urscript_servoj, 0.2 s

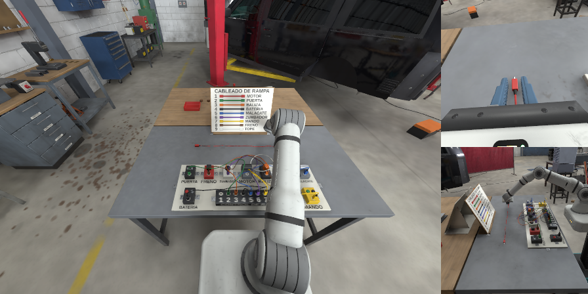R joints 13 63 71 -73 59 -55, 708 -340 893, 0 -84 -55, -100 -1 1, 24. Torso joints 528. Base. Head 0 46. Camera 4 150 1561, 70 0 -72, 0 -100 0
servoj([0.2318, 1.0990, 1.2451, -1.2699, 1.0222, -0.9591])
rq_move(200)
set_torso([0.528])
set_base([0.000, 0.000, 0.0000])
set_head([-0.0014, 0.8008])

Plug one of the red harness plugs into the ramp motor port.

servoj([0.2448, 1.1331, 1.2370, -1.3031, 0.9943, -0.9371])
set_base([0.000, 0.000, -0.0002])
